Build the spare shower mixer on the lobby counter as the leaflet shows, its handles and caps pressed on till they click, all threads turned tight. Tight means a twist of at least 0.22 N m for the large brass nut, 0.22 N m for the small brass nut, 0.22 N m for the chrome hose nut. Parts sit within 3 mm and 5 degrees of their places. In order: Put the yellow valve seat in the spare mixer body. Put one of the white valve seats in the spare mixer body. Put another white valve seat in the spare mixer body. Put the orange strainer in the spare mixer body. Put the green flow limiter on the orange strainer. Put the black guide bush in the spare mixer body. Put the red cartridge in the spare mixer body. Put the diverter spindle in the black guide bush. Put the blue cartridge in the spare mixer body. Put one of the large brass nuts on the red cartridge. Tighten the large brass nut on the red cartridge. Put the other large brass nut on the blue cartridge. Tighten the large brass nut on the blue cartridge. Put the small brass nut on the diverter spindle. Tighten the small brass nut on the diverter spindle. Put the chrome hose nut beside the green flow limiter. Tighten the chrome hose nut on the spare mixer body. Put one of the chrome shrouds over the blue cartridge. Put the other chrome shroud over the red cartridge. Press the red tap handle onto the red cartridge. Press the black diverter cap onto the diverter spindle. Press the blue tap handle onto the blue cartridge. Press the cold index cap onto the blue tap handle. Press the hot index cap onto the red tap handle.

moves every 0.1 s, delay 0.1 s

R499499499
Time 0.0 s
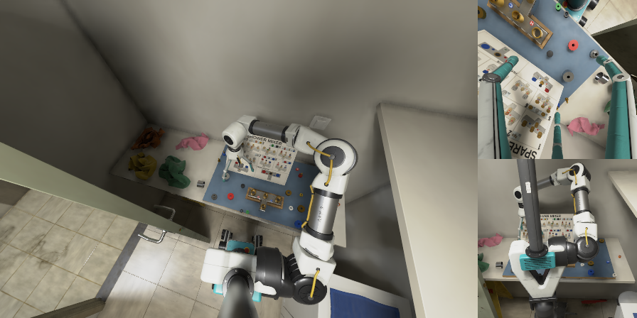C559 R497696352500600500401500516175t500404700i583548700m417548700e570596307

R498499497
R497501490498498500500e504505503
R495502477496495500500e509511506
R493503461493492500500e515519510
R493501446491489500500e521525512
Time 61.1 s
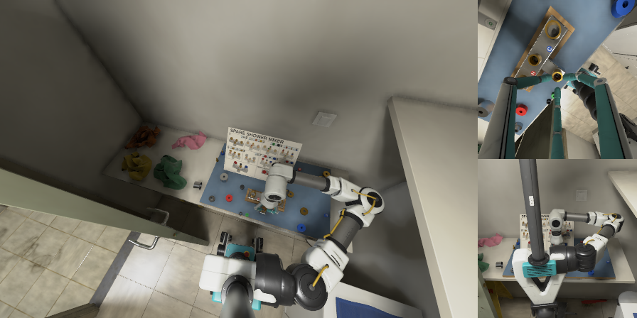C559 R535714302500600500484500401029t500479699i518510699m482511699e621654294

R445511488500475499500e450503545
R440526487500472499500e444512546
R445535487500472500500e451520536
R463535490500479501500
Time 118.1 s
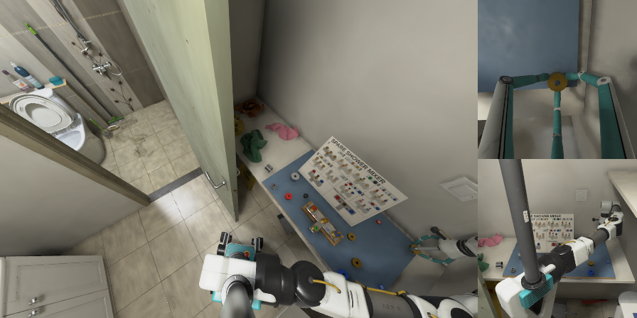C559 R722731253500600500600500498037t500475698i521513698m478513699e642652209

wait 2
R498498499 B500504500
Rt500520494i472484489 B501514500
Rm528483489 B502530500
B502545499
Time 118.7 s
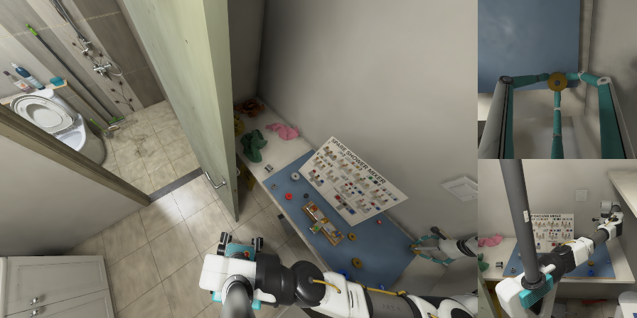C559 R719733253499600500600501498037t500475698i521513698m478513699e637652209

Rt500521494i472483489m529483488 B502556499
B503561499
R493496500 B503560499
B503553499
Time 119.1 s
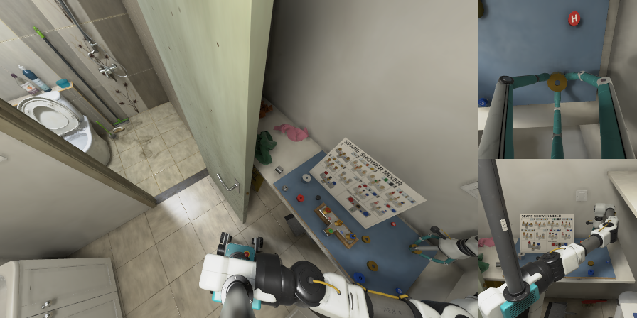C559 R720730253501600500600499498037t500475698i521513698m478513699e637651208

R500504499 B502542500
B502528500
R505506499 B501512500
hold
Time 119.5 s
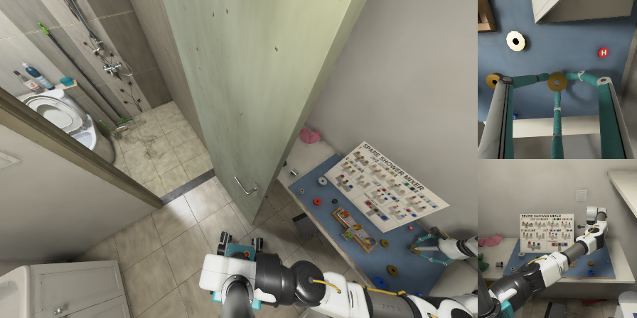C559 R725730253501600500600499498037t500475698i521513698m478513699e647653210

R506503498
hold
hold
hold
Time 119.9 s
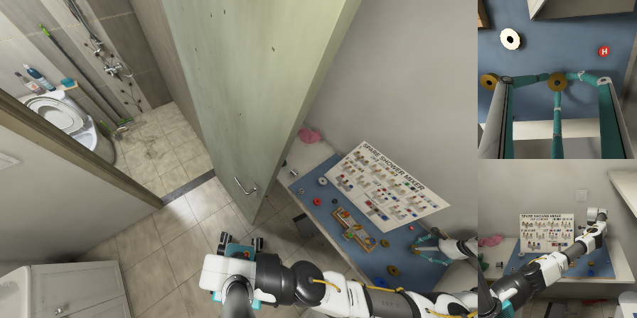C559 R723732253499600500600501498037t500475698i521513698m478513699e642653211

hold
hold
hold
R498499499
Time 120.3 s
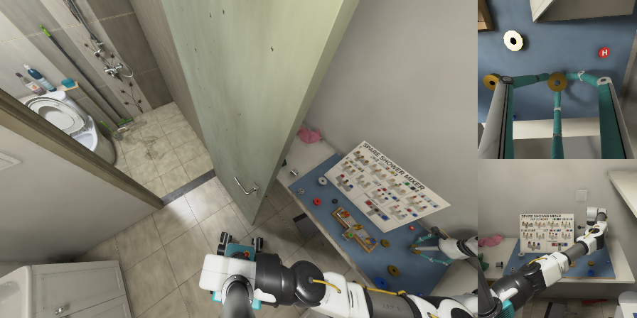C559 R722731253500600500600500498037t500475698i521513698m478513699e642652209

hold
hold
hold
R496488500500497500500
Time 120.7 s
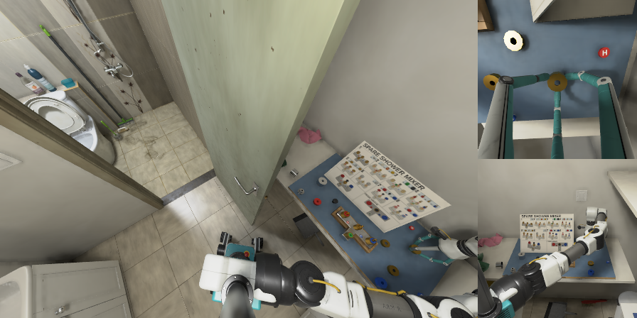C559 R722731253500600500600500498037t500475698i521513698m478513699e642652209

R492478502500494500500
R478466510500487500500
R461461519500481500500
R444463529500476500500
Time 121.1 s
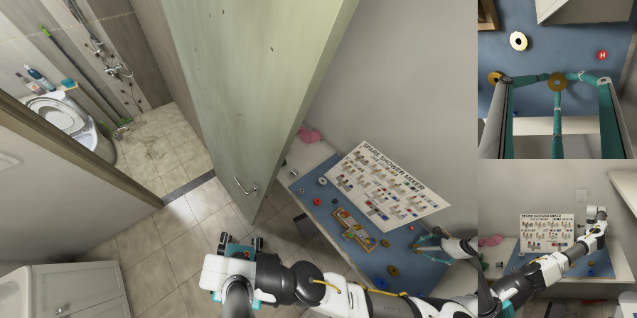C559 R719725254500600500600500506037t500475698i521513698m478513699e641650206

R433468535500474500500
R426473539500472500500e495497483
R423477541500471500500e496500488
R422478541500471501500
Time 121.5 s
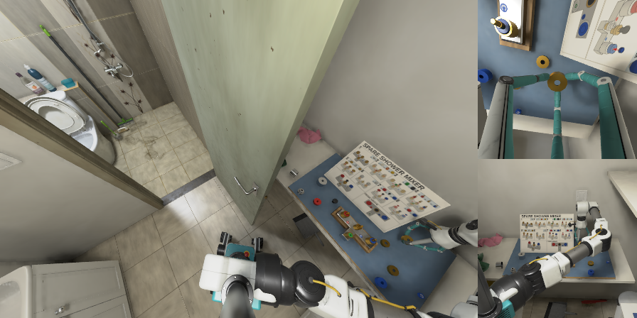C559 R697714268501600500593499538037t500475698i521513698m478513699e639648198

R422479541500471501500
R421479541500471501500
R421479541500471501500
R422481541500472501500
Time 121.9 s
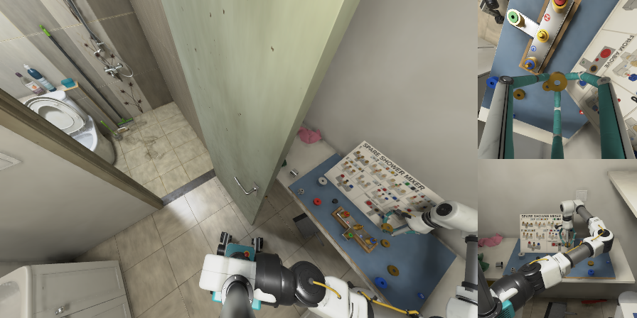C559 R676709279501600500579499562037t500475698i521513698m478513699e639648198

R424485540500472501500
R433498535500474501500
R446511528500478501500
R465520517500484501500t500520494i471484488m529482488e503505510
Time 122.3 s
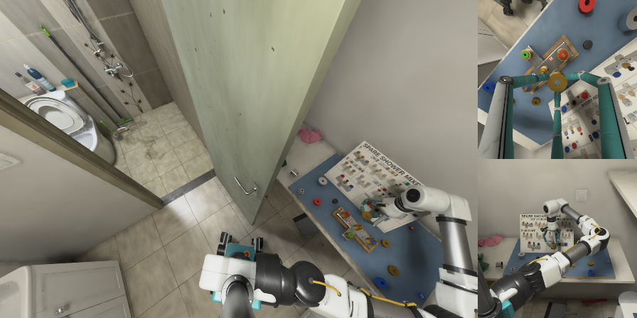C559 R654706292501600500557500582037t500475698i521513698m478513699e642649205

R480522508500490501500e502506504
R492516503
hold
R498502499501499500500t500521494i471482488m531482487
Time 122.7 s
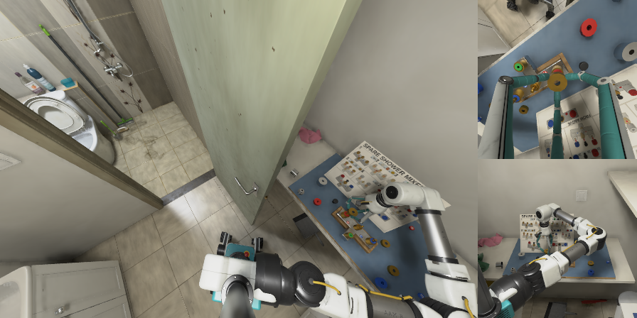C559 R647712295500600500547500588037t500475698i521513698m478512699e642651207

hold
hold
hold
hold
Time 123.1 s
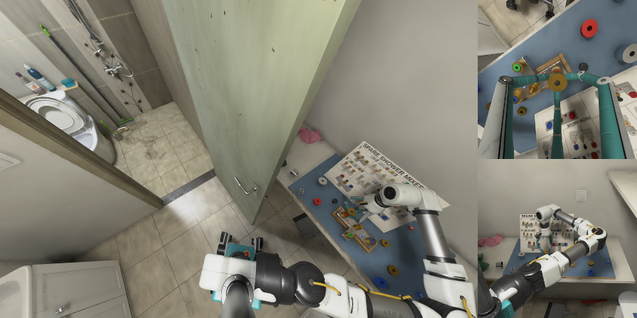C559 R647713295500600500547500588037t500475698i521512698m478512699e642651207

hold
R498505499
R498511499
R498519499
R499523500
R499522499
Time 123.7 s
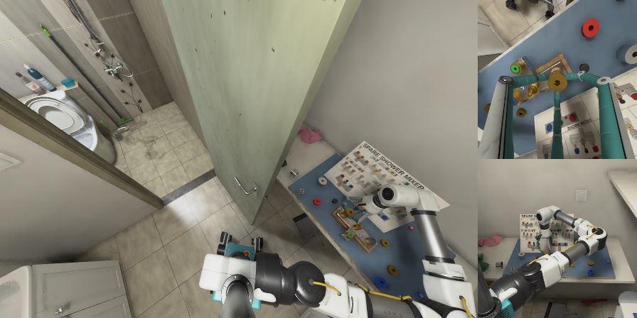C559 R647717295500600500547500588037t500475698i521512698m478512699e642651206

R499518499
R498510499500500500500
R498505499
hold
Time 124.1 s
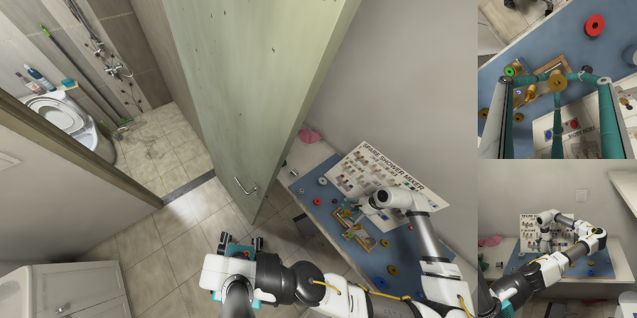C559 R648722296500600501547499588036t500475698i521513698m478513698e643651207

Ri470482488m532482487
Rt500522494m533481486
hold
R499504499499503500500
R499503499499524500500
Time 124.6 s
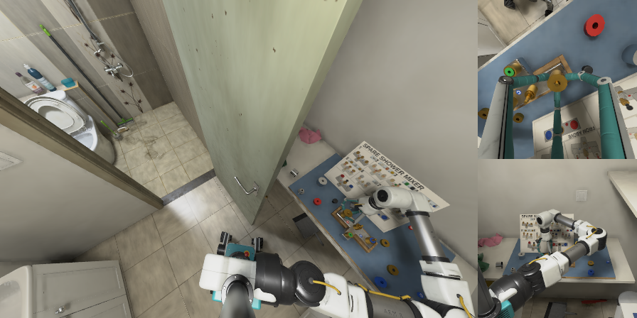C559 R648722296500600500547500588036t500475698i521513698m478513698e643651207

R499501499500547500500
R499501499500567500500
R499502499500576500500
R499500499500579500500i470483488m531483487
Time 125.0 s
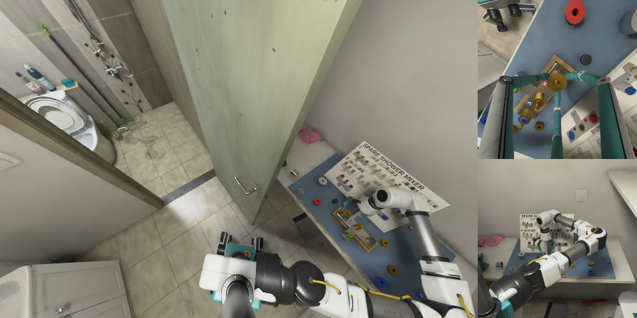C559 R647723295500600500588500548037t500475698i521512698m478512698e642650206

R499499499500580500500e500502499
R499499499500580500500t500521494i472484489m530484488
R499499499500580500500
R498500499500580499500
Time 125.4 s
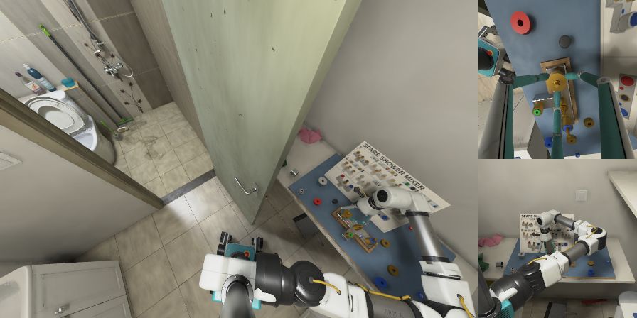C559 R647723295499600500593500464037t500475698i521512698m479512698e642650206

R498500499500580499500
R498500499500580499500i472485489m529483488
R499500499500580500500t500520494e500501500
R499500499500580500500
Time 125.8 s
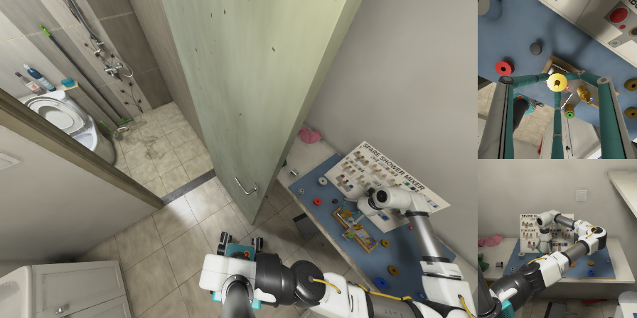C559 R647723295500600500534500406037t500475698i521512698m479513698e642649206

R499500499500581500500m529482488
R498500500500581500500t500521494i471484489
R498500500500581500500
R498500500500580500500e500501499
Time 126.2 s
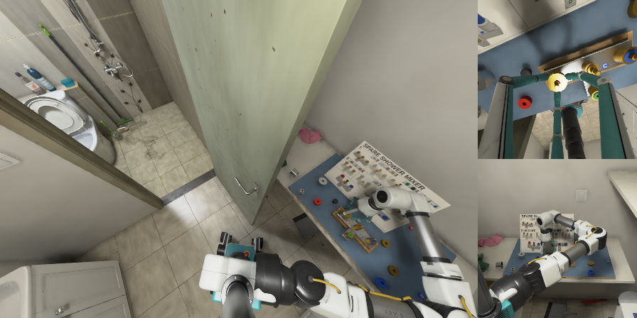C559 R647723295500600500450500414037t500475698i521512698m479512698e642649206

R499500500500580500500
R499500500500580500500
R499500500500580500500
R499500500500580500500e500501499
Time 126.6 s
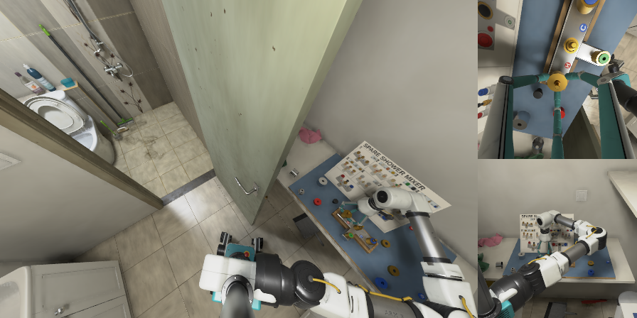C559 R647722295500600500402500482037t500475698i521512698m479512698e642649206

R499500500500580500500
R499500500500580500500
R499500500500581500500t500515496i478489493m522487492
R499500500500581500500t500505499i492496498m507495498
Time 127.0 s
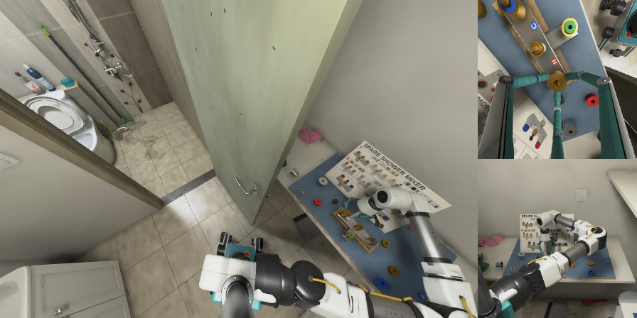C559 R647722295500600500422500563037t500475698i521512698m479512698e642649206

R499500499500577500500t500499500i500501500m499500500e500501499
R499500499500558500500t500499500i501501500m499501500
R499500499500532500500t500499500i501501500m499501500
R499500499500493500500t500499500i501501500m499500500
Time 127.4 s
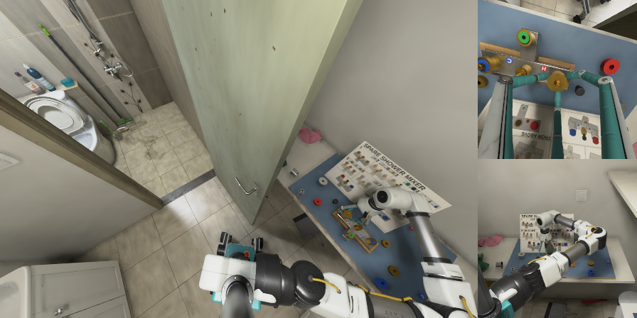C559 R647723295500600500480500598042t500472698i524513699m477515699e642649206

R499499500500459500500t500499500m499500500
R499498499500435500500
R498498499500424500500i501501500m498501500
R498498499500420500500t500499500e500501499
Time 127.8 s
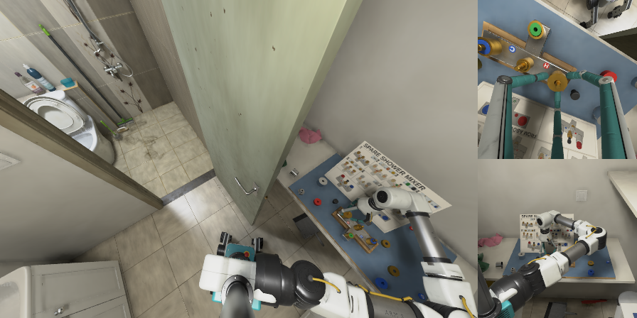C559 R647723295500600500433500574044t500472698i525514699m475515699e642649206

R498498499500419500500
R499498500500418500500t500499501i501501501
R499499499500418500500t500499501m499500501
R499499499500418500500t500499501i501500501e501504500
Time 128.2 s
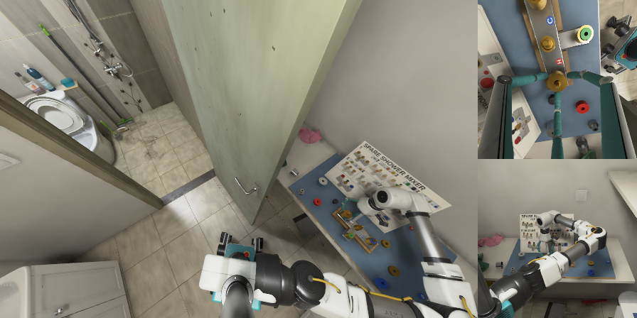C559 R647722295500600500400500496048t500470699i526516699m474515699e642649206

R498499499500419500500t500499500i501500500
R498499500501419500500
R498499499500419500500
R499499500500418500500
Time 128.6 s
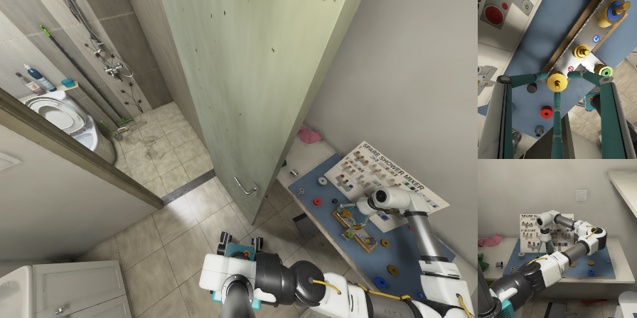C559 R647724296500600500439500421049t500469699i527515700m473515700e642650206

R499498499500418500500
R499498499501418500500
R499498499501419500500e500503500
R499499499500419500500
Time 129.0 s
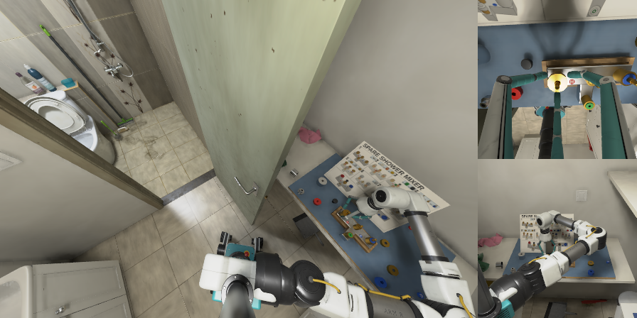C559 R647724295500600500523500403049t500469699i527516700m473515700e642650206

R499499499500419500500
R499499500500418500500
R498498499500418500500
R498498499500418500500
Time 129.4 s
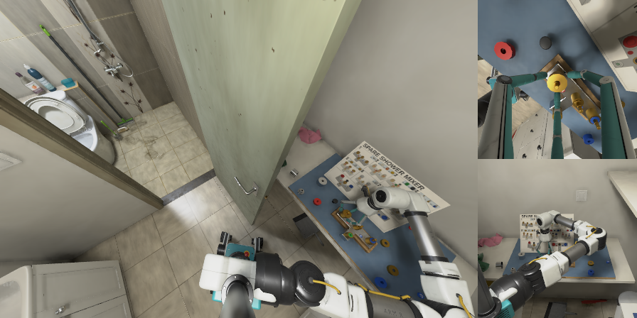C559 R647724295500600500590500456049t500469699i527516700m473515700e642650206

R498498499500418500500
R499498499500419500500
R499499499500419500500t500502500i498499500m503499500e500503499
R499499499500419500500t500504500i496498500m505497500
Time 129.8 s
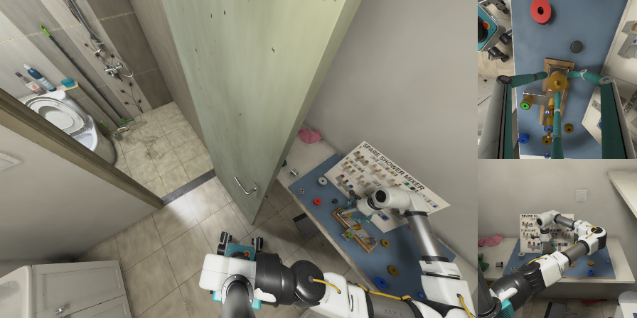C559 R647723295500600500586500550046t500470699i526515700m475515700e642650206

R499499500500422500500t500504500i496498500
R499499500500443500500t500504500i496498500m503498500
R498498500500466500500t500511497i485491495m516491495
Rt500524492i470482488m532482487
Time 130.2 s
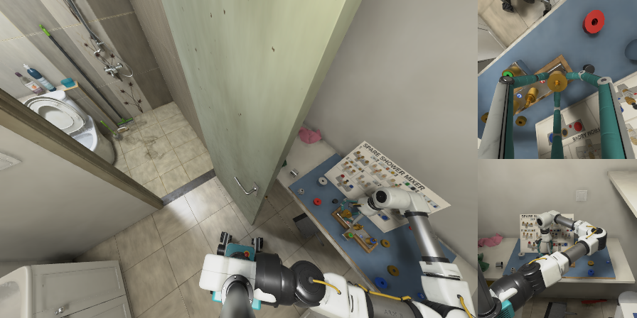C559 R647723295500600500545500589039t500474699i522513699m478512700e642650206

Rt500531488i462477482m540478481
Rt500528490i465479484m538479483
Rt500526491i467479485m536480484
R499498499500504500500i468479485m536481484
R499498499500525500500t500525492i468480486
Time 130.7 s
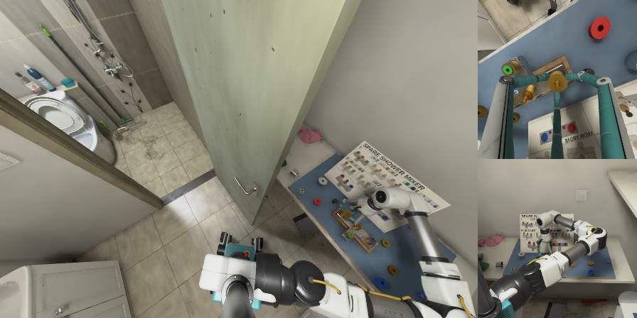C559 R647723295500600500541500591036t500475698i521513699m478512699e642650206

R499498499500548500500
R498498500500567500500m534480485
R498498500500576500500e500501499
R498498500500580500500
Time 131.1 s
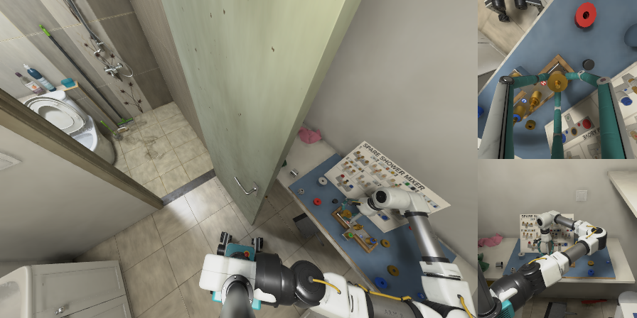C559 R647723295500600500579500561036t500476698i522512699m479513699e642650206

R499498500500581500500
R499498500500581500500
R499498500500581500500
R499498500500581500500e500501498
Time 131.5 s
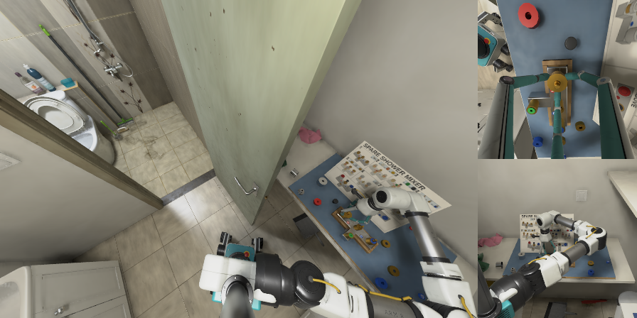C559 R647723295500600500595500469036t500476698i521512699m479513699e642649206

R499498500500581500500i467482486m533479485
R499498499500581500500
R499498499500581499500
R499498499500581499500e500500498
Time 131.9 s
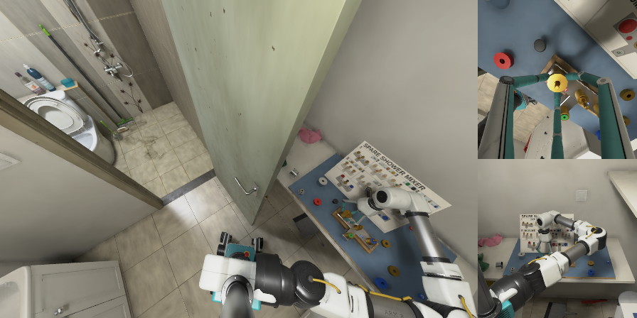C559 R647723295500600500547500412036t500476698i521513699m479512699e642649206

R499498499500581499500
R499498499500582500500
R499498499500582500500
R499498499500582500500e500501499
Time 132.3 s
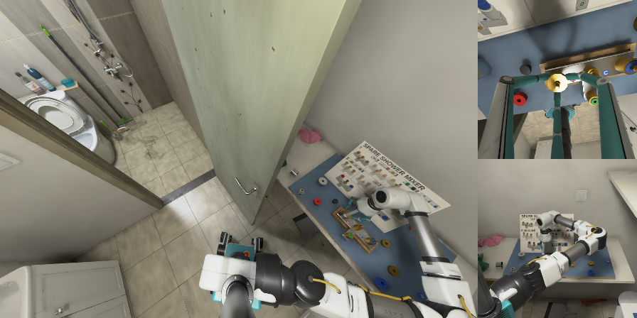C559 R647724295500600500462500407036t500476698i521513699m479512699e642649206

R499498499500581500500
R499498499500581500500
R498498499500581500500
R498498499500581499500e500501499
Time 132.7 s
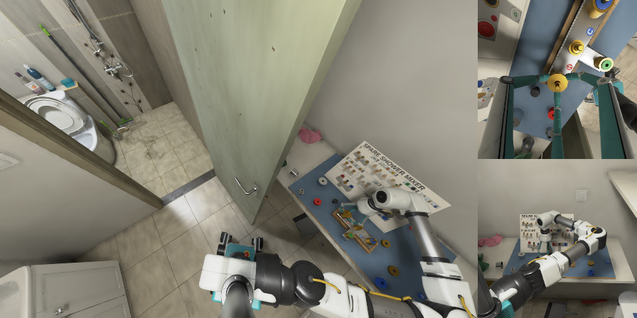C559 R647723295500600500405500470036t500476698i521513699m479512699e642649206

R498498499500581499500
R499498499500581500500
R499498499500581500500t500518494i475485490m526485489
R499498499500581500500t500506498i491495497m509495497
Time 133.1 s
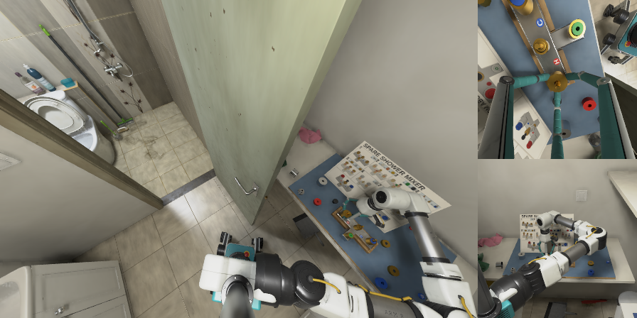C559 R647723295500600500416500554036t500476698i521513699m479512699e642649205

R498498499500578500500t500499500i500501500m499500500e500501500
R498498499500559500500t500499500i501501500m499500500
R498498499500533500500t500499500i501501500m498500500
R499498500500493500500t500498500i501501500m498500500
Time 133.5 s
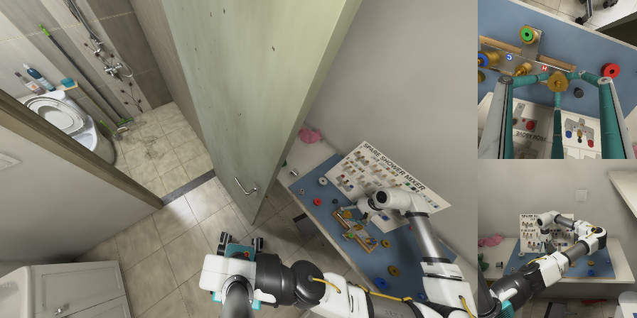C559 R647723295500600500477500597041t500473698i523514699m477514699e642649205

R499498500500459500500t500498500i501501500m498500500
R499498500500435500500i501501500
R498498499500424500500t500499501i502501500m498501500
R498499499500420500500t500498501i502501500e500501499
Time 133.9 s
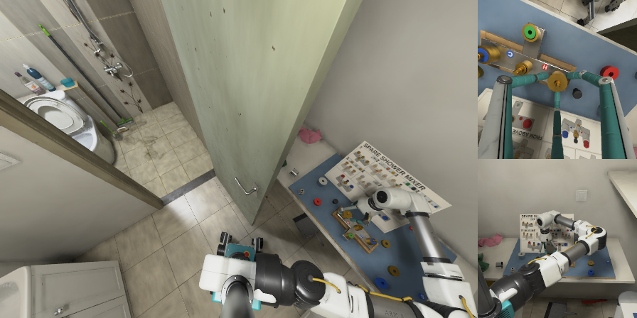C559 R647723295500600500442500581045t500471698i525515699m475514699e642649206

R498499499500419500500m499501500
R499499499500418500500
R499499499500418500500
R499498499500418500500i501500500e501503500
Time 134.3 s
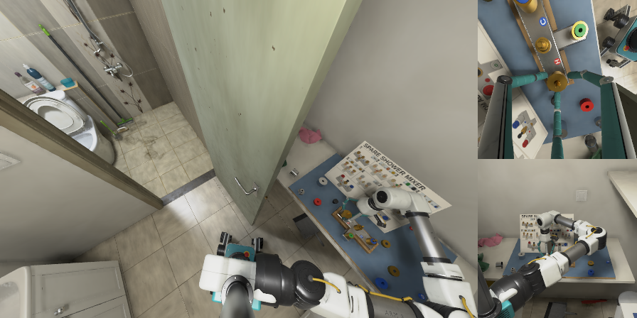C559 R647723295500600500400500507048t500470699i526516699m474515699e642649206

R499498499500419500500t500499500
R499498500501419500500
R499499499500419500500
R498499500500418500500
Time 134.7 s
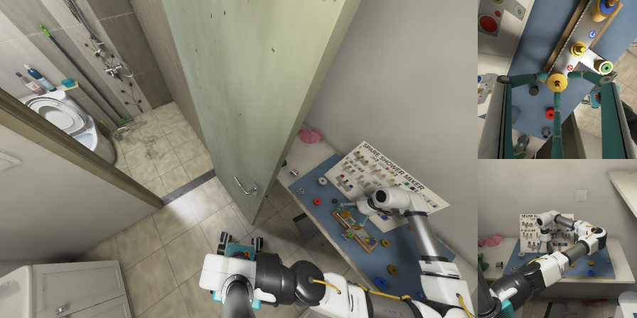C559 R647724296500600500439500421049t500469699i527516699m474515699e642650207

R498498499500418500500
R498498499501418500500e500503500
R499498499501418500500
R499499499501419500500
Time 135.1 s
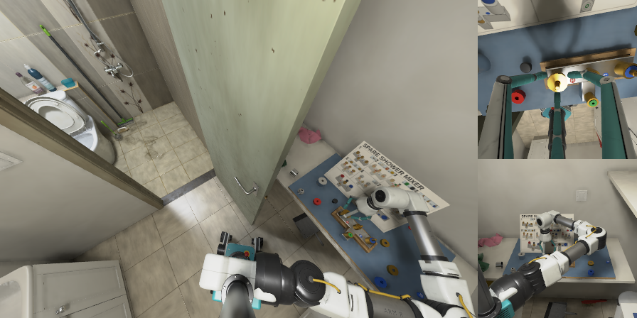C559 R647724295500600500512500401049t500469699i527516699m474515699e642651206

R499499499500419500500
R498499499500419500500
R498498499500418500500
R499498499500418500500
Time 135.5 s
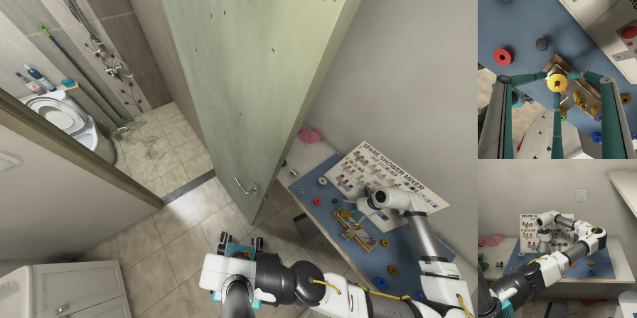C559 R647724295500600500584500446049t500469699i527516699m474515699e642650206

R499498499500418500500e500502500
R499499499500418500500
R499499500500419500500t500502500i498499500m502499500
R499498500500419500500t500504500i496498500m504498500
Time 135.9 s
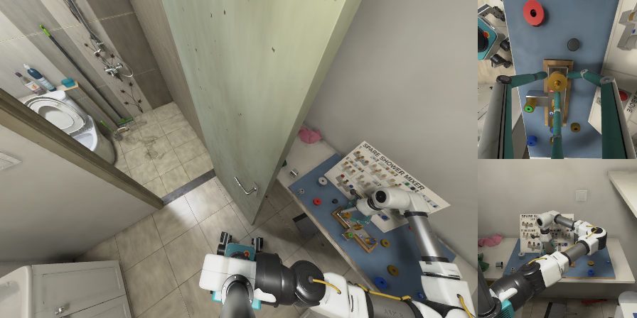C559 R647723295500600500591500541048t500469699i527516699m474515699e642650206

R499498499500423500500t500504500m504498500
R499498499500443500500t500504500i497498500m503498500
R499498499500466500500t500504499i496497499m505497499
Rt500516495i480488493m522488492
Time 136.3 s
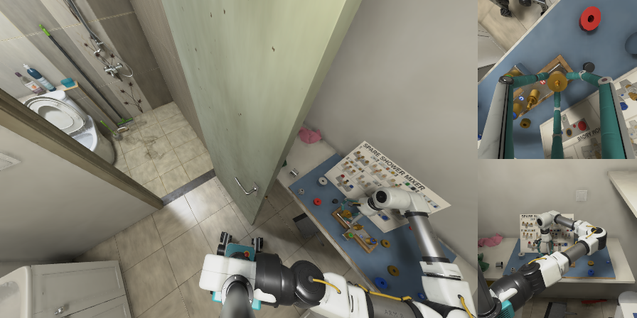C559 R647723295500600500548500588041t500473699i523514699m476513700e642649206

Rt500529490i464479485m537480484
Rt500534487i458475480m543476479
hold
R498498500500504500500t500532488m542477480
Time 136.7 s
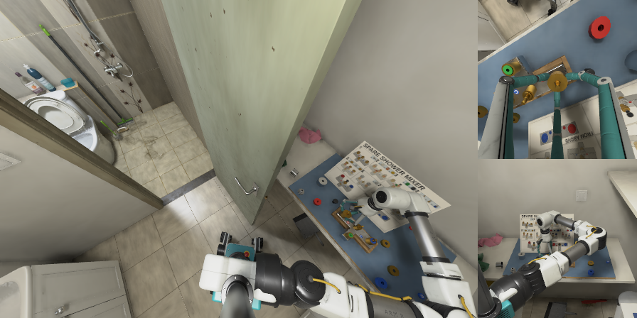C559 R647723295500600500541500591036t500476698i521513698m479512699e642649206

R498498500500525500500
R498498500500548500500e500502499
R498498500500567500500
R498498500500576500500
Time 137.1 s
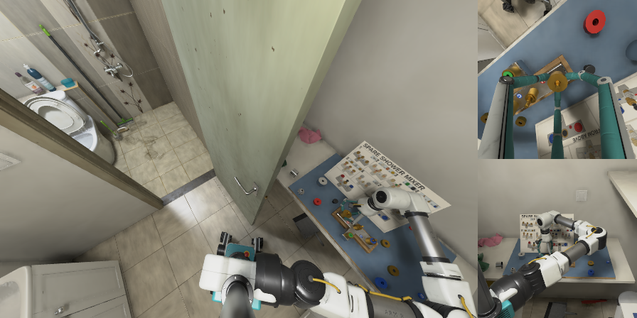C559 R647723295500600500572500569036t500476698i522512698m479513699e642649206

R499498500500580500500
R499498500500581500500e501503500
R499498500500581500500
R499498500500581500500
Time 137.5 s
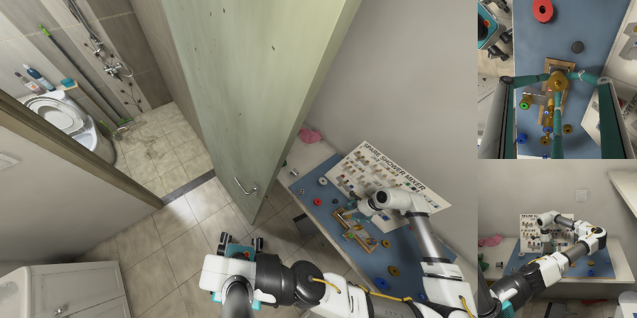C559 R647724295500600500599500490036t500476698i522512698m479513699e642650206

R499498500500581500500i458477480m541475480
R499498500500581500500
R499498500500581500500
R499498499500581500500
